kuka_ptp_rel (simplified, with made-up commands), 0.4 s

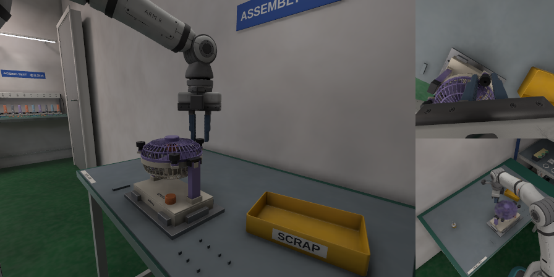R joints 29 27 86 0 67 -52, 557 -276 170, -1 0 -100, 39 -92 0, 26. Torso joints 372. Base. Camera 98 -593 275, 83 53 -19, 54 -84 1

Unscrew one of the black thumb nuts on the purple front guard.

PTP_REL {A1 0.41, A2 0.32, A3 -0.60, A4 0.14, A5 0.50, A6 50.36}
